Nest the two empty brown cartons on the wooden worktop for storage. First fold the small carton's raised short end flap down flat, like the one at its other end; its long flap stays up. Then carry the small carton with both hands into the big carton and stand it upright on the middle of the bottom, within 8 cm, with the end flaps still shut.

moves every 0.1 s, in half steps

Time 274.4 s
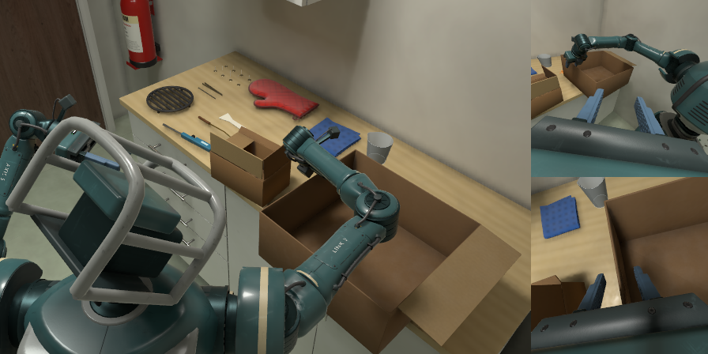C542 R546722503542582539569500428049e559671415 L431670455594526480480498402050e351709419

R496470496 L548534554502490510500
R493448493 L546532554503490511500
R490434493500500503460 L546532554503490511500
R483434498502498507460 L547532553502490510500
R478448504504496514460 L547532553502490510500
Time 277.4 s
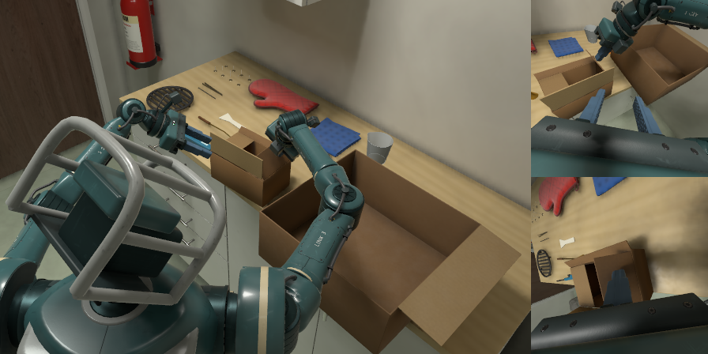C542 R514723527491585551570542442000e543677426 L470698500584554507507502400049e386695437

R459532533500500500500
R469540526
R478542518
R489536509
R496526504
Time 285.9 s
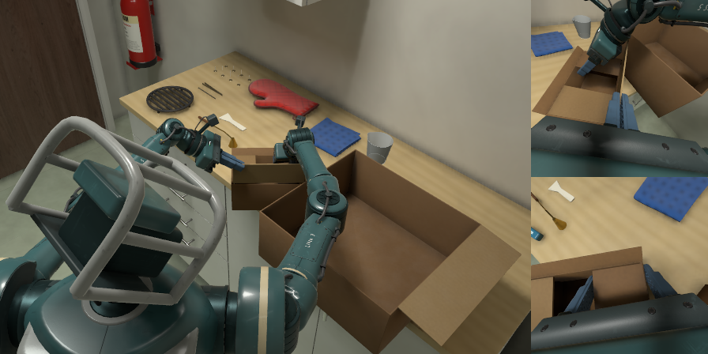C542 R523738534494582556599500511078e537684429 L492717503584555503502502400002e410691436

R500484500 L499482501
R497462500 L499460501
R496434502500500500500 L497432503
R496416502 L497414503
R499402501 L499402501
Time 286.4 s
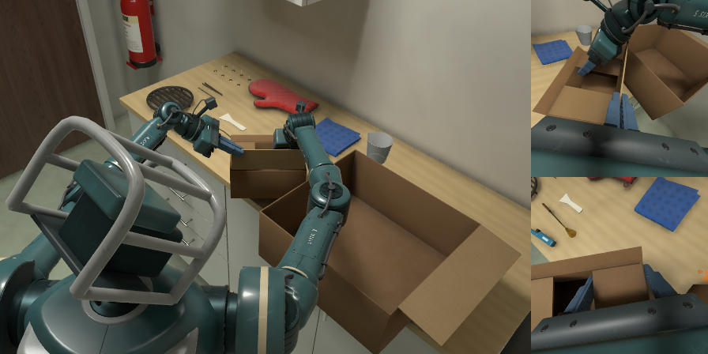C542 R522723535494583556599500510078e537678429 L491702504584555503502501400002e409685437

R500398500 L500396500
R501396499 L503394497
R505396494500500500500 L507394493
R513400482 L515400484
R524406470 L524406470
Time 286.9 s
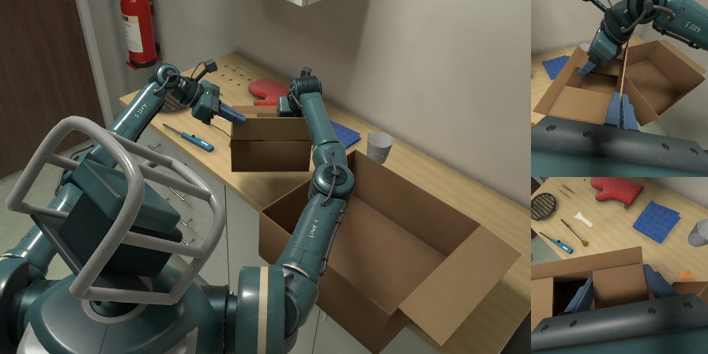C542 R524696532494583556599500510078e537665428 L493675501583555503502501400002e413667436

R537424453 L538424454501502499500
R548442438500502500500 L549442439
R557462427 L557462430e499526504
R559476422500502500500 L561478426500504500500
R562490419 L564490423
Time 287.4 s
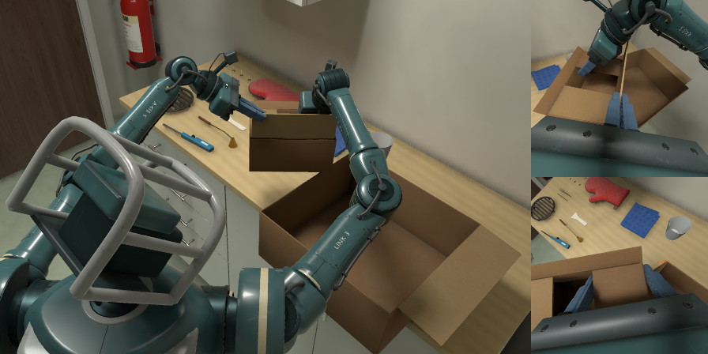C542 R539684515496583556600500508078e556660415 L506663485583555502501502400002e414668436

R562496419 L565498421
R562502419500500500500e565508424 L565504421500502497500
R562504419500502500500e559510419 L564508423500504497500
R562506419 L564508423
R561508417 L565508421e525502493
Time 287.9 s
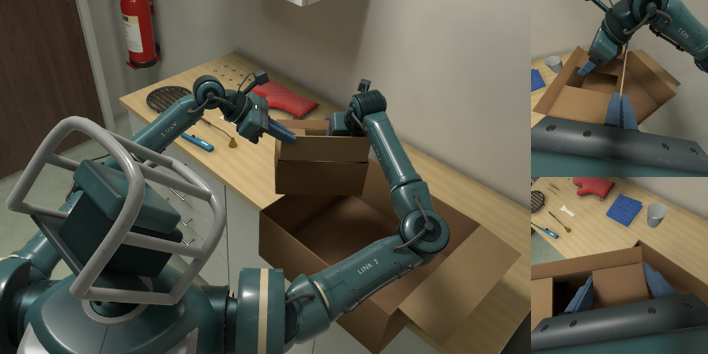C542 R556685494497582557600499506078e574664395 L523664464584555500499501400002e418672435

R561510417499502501500 L566510423501502499500e524490492
R561510417 L565512424501504499500e519480490
R559510422 L562512427e523482489
R553508429 L558510432e525478487
R541506442500500500500 L547508448501502499500e522480487
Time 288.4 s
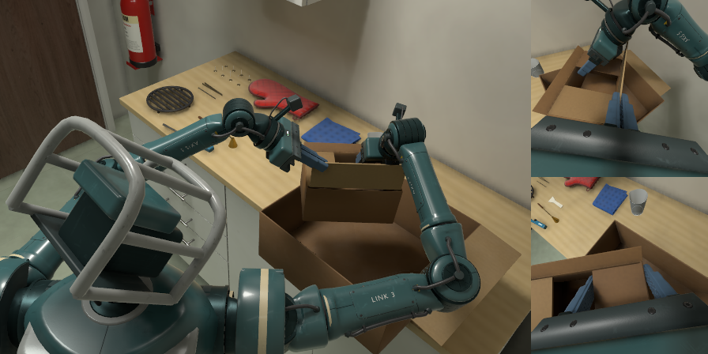C542 R572688474497582556600500505077e582669374 L538667444583555499498501400002e424667432

R528504460 L533506466
R512502481 L518504486
hold
hold
hold
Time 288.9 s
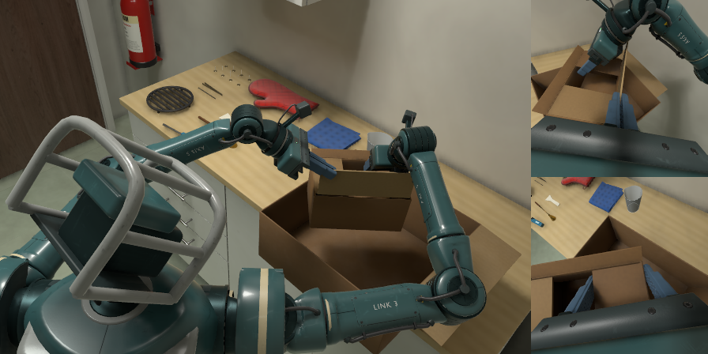C542 R575689470497582557600500504077e583671368 L541667441583556498497501400002e426666431

R497510500 L503514503
R499526499499500499500 L504530504
R500548497 L504552504503502497500
R503564497500502500500 L507568504
R503574497500502500500 L507578504501504499500
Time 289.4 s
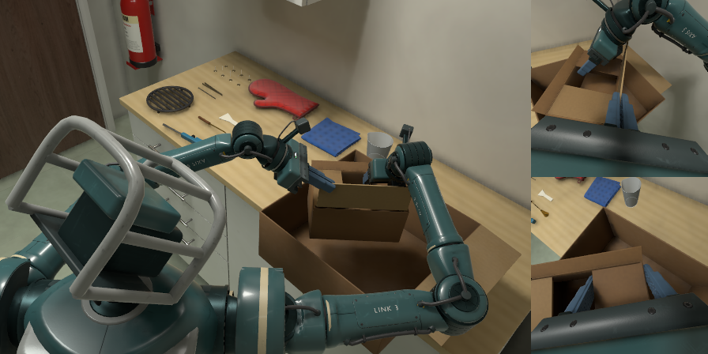C542 R576700469499582557600499503077e583673365 L542679440583555497496501400002e425672432

R504578496499502501500 L507580504501504499500
R504578493499504501500 L506582503503504497500
R505578491 L507582501503504497500
R504578493500504500500 L507582501503504500500
R505578494 L509582502503504500500
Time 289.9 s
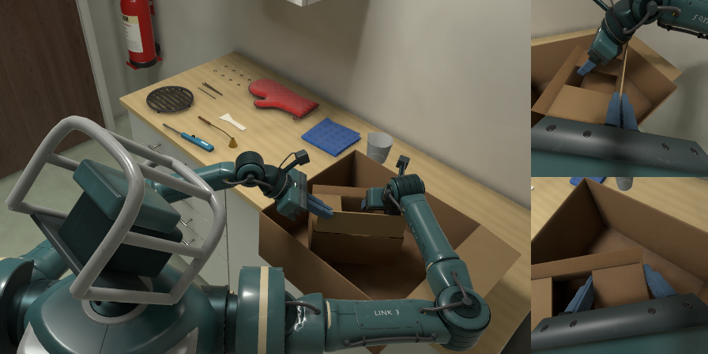C542 R578720467501582557600500499077e584675361 L543699440583555494492501400002e424684432

R504574496499502501500 L507578504501504499500
R504566496 L506570503
R500556497499500501500 L503558503
R499546499 L503550503503502500500
R497534500 L502538504
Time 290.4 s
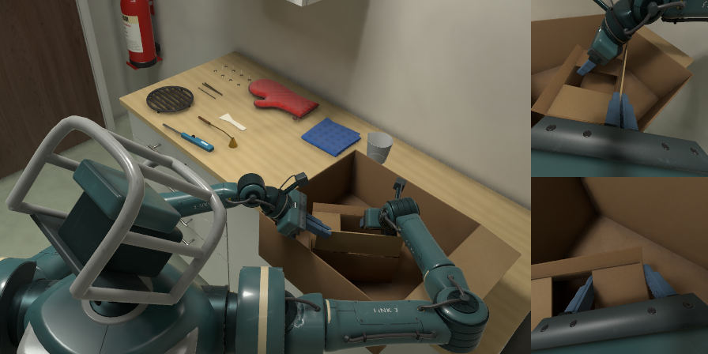C542 R579735466502582557600500497077e584676361 L544714440583555492490500401002e424693430

R497524500 L502528504
hold
hold
hold
R499508499499500501525 L503510503503502503536
hold
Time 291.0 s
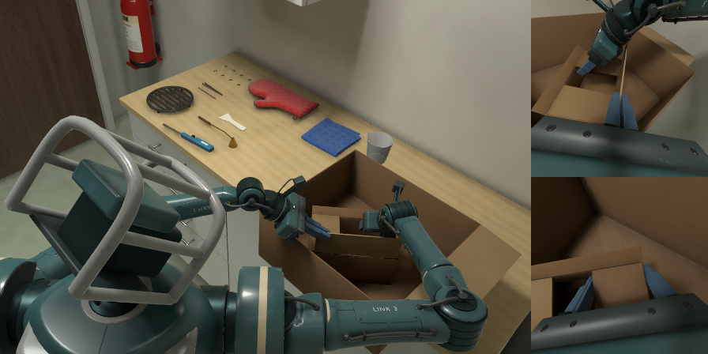C542 R579737467502582557600499497078e584676361 L543715440584554492490501400002e424695430

R497506497
L501502501501500501500
hold
hold
hold
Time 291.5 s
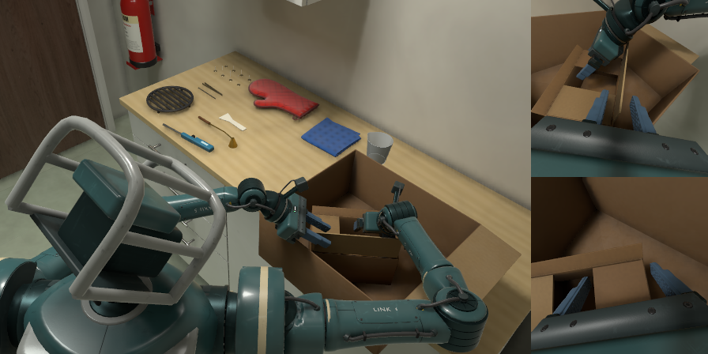C542 R578737466502583556600500497102e584676361 L544716440583555492490502401038e424694430

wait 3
R501500501
R501498501 L497496500
R500496500 L492490500
R500486497 L480478501
R500474494 L468468503
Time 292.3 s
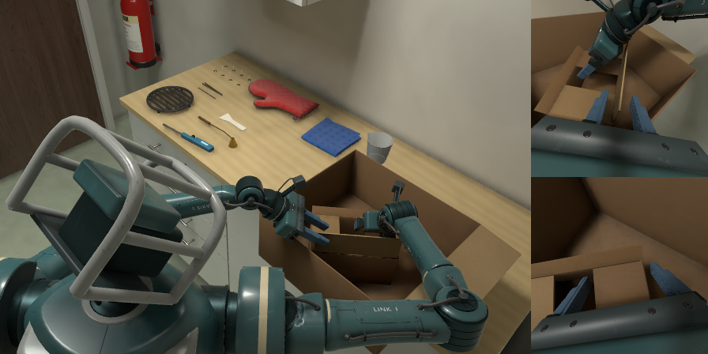C542 R579736466502583556600500497102e584676361 L542714440583555493490502401038e422694431

R499454489 L455458503
R498438485 L444450503
R498420482 L431444500
R495410479499500501460 L420440496500500500539
R491408484499502501460 L409442491
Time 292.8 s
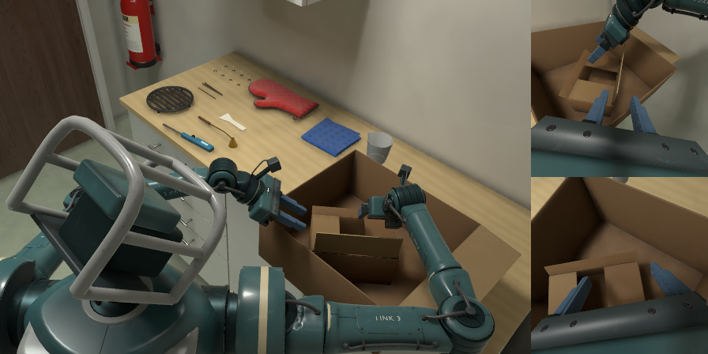C542 R578718462502583556600500497101e584675356 L526701441583555493490502400038e407688437

R483418495500508500460 L404440487
R472442523500520500463 L403444486
R462468546500530500500 L410448487
R454486561500536500500 L431464490
R451490564500538500500e488482591 L457476491e476494500
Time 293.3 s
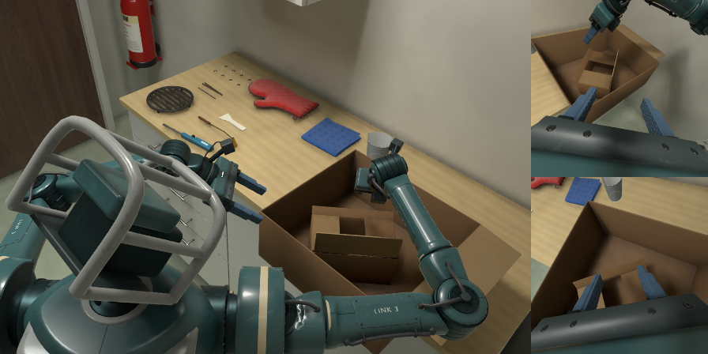C542 R570705469513582555597500478056e583674367 L503687437583555493491502400077e386684439

R450492565500538500500 L481488494
R451490566500538500500 L493496499
R446502564499538501500
R443506561501538501500
R440514559501536499500
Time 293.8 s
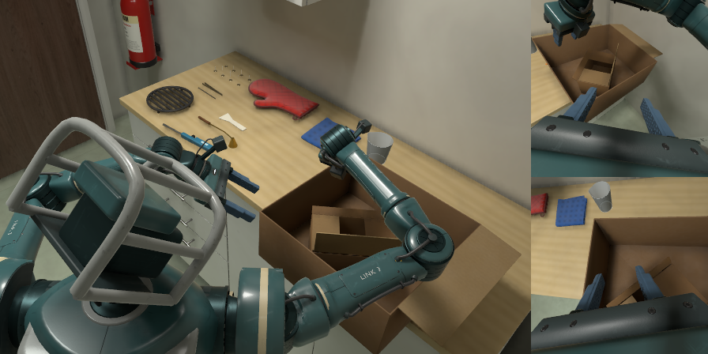C542 R556704486531582547584500446055e575669393 L500686437583555493490502401077e384684439

R438520557500534500500
R442520553500530500500
R450516544500524500500
R468510527500516500500
R484506512
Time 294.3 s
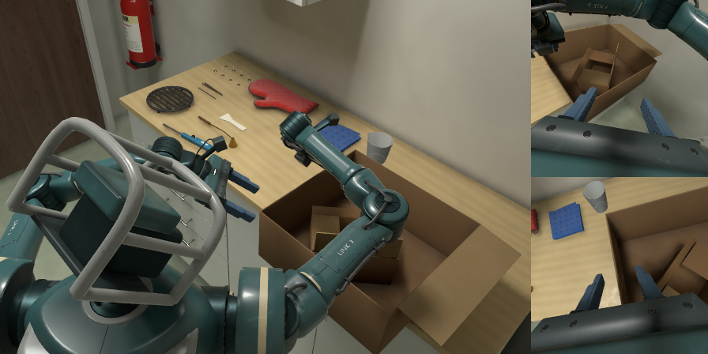C542 R543708498542582538568499427055e561668413 L500686437583555493490502401077e384684439

R496502504
hold
hold
hold
R503508503
R507520507
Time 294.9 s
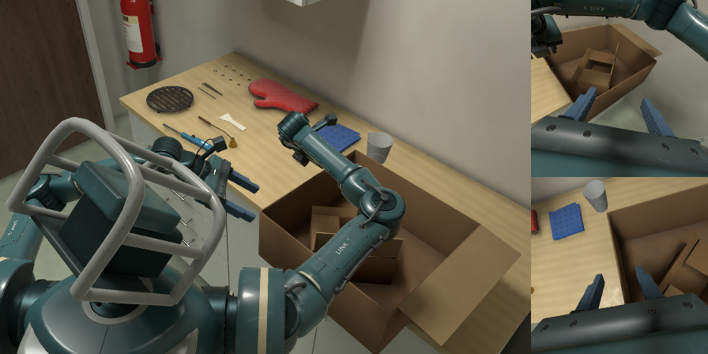C542 R543710499542582538568500426055e560668413 L500686437583555493490502401077e384684439

R511538512
R515548516
R517550517501498499500
R514546515501498499460
R509534511500498500460
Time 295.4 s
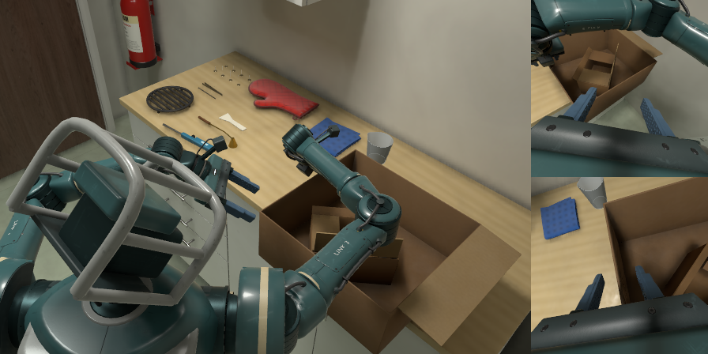C542 R546721502542582539569499427050e559673414 L500686437583555493490502401077e384684439

R506518505500498500460
R503506503500498500460
R500502500500500500463
hold
hold
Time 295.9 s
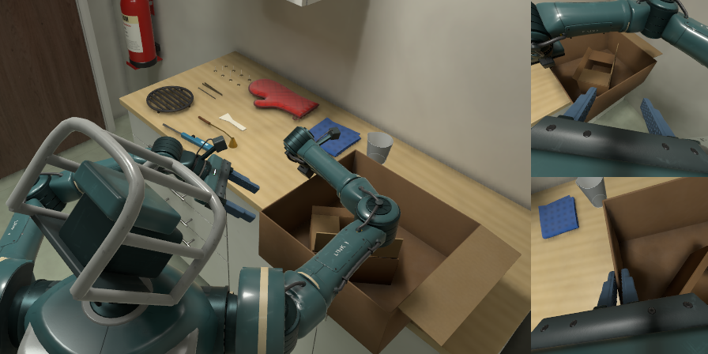C542 R546723503542582539569499428006e559674415 L500686437583555493490502401077e384684439

hold
hold
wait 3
R507500493
R513500482501500501500e517494483
R525500469e528490472
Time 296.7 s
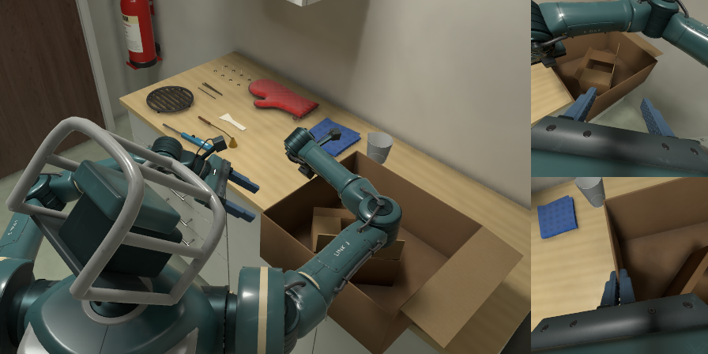C542 R547723502542582539569499427004e561674413 L500686437583555493490502401077e384684439

R535500461e535496464
R544500459501502501500
R552500466
R557500484
R558500504
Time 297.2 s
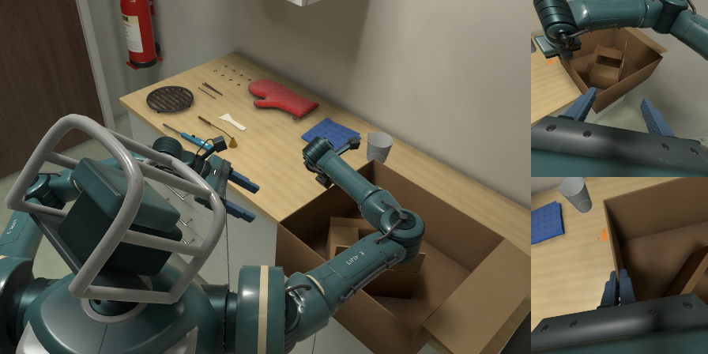C542 R559723493542582538568499427004e569673404 L500686437583555493490502401077e384683439

R555500522
R551500533501500501500
R545500540
R538500539
R529500531
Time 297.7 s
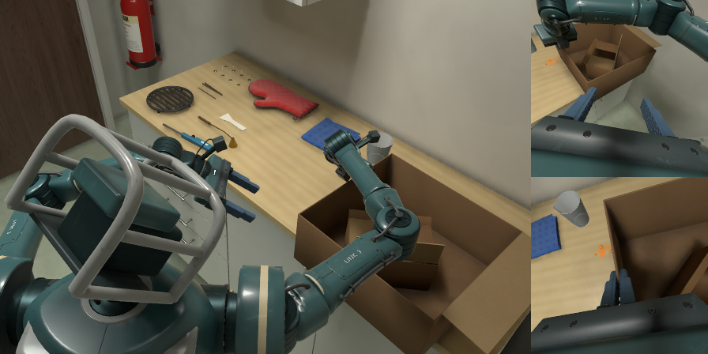C542 R572723501543582538567499426004e566674407 L500686437583555493490502401077e384683439

R520500523
R509500514
R503500505
hold
hold
R499500501501498501540
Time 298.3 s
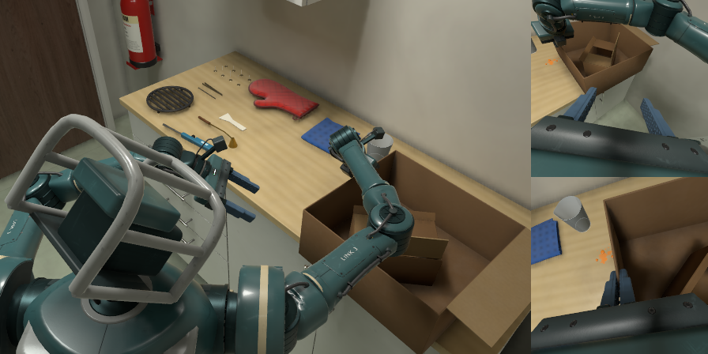C542 R575723504543582537567499426004e565674409 L500686437583555493490502401077e384683439

R499500501501498501540
R499500501501498501540
R501500499500498500536
hold
hold
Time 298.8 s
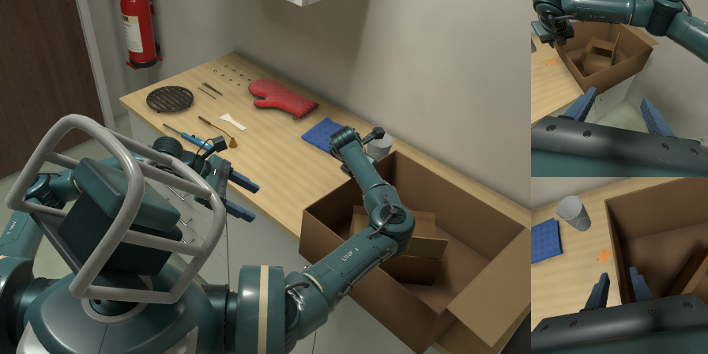C542 R575723504542582538568499426040e565674409 L500686437583555493490502401077e384683439

hold
hold
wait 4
R497492500
R496476499
R493452496
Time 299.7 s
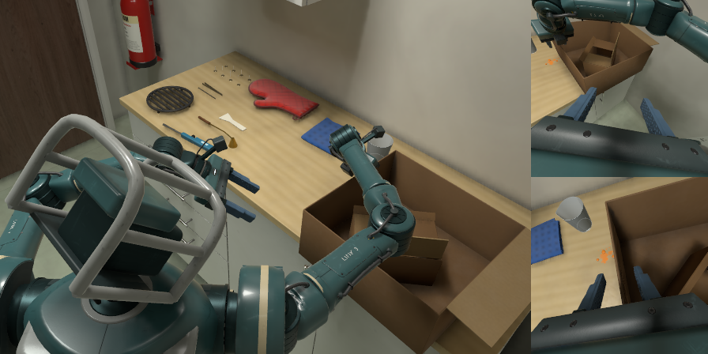C542 R574721504542582538568499426049e565674409 L500686437583555493490502401077e384683439

R491430489
R486420480500500500533
R481416470
R476416457e516468474
R473418446e518468468
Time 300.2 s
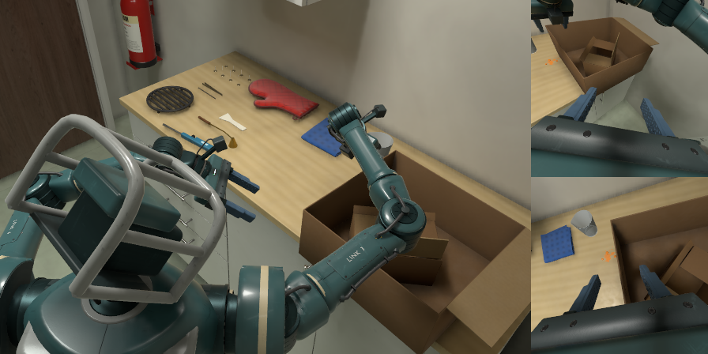C542 R570700498542582539568500426073e568666404 L500686437583555493490502401077e384684439

R476432449e515474471
R482450460
R489472477
R495488490
hold
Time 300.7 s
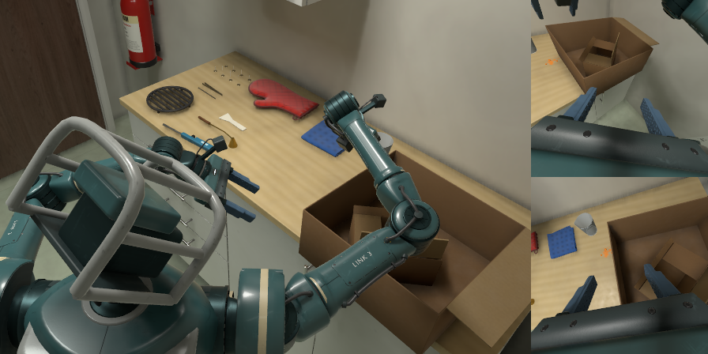C542 R566689489543582538568499426082e570662400 L500686437583555493490502401077e384684439

hold
hold
hold
hold
hold
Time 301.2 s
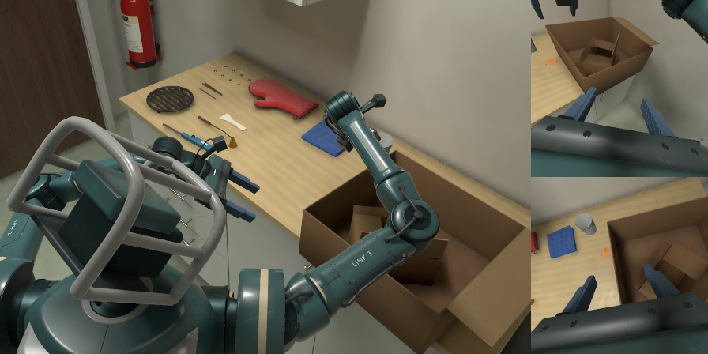C542 R566689489543582538568499426082e570662400 L500686437583555493490502401077e384684439

hold
hold
